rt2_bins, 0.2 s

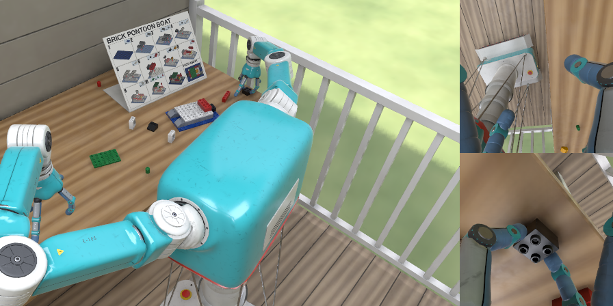R 348 -757 21, 1 10 -100, -99 13 0, 28, tips 0 -22 123, 92 0 112, 0 20 124, -92 0 112. L 331 331 301, 1 0 -100, 87 49 0, 73, tips 0 43 123, 94 0 111, 0 -43 123, -93 0 111. Base. Camera -287 727 1134, 30 -66 -68, -86 -50 10

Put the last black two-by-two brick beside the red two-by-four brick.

0 128 128 128 128 128 128 230 128 134 126 124 128 132 128 121 125 132 128 132 128 128 128 128 128 128 108 128 128 128 128 128 128 128 128 128 128 128 128 128 128 128
